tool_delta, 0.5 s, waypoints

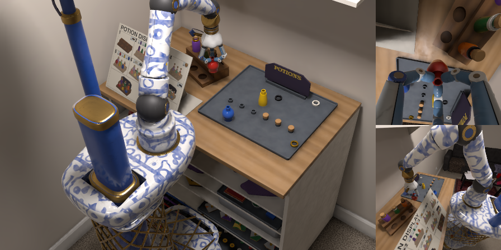R 17 1253 1619, 1 100 1, 85 -1 53, 13, tips 0 -16 132, 12 7 132, -12 6 132. Base. Camera 1409, -5 71 70, 100 7 0

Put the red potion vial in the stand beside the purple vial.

R688490520500501500487t500506496i491494493m508495494 B500500500
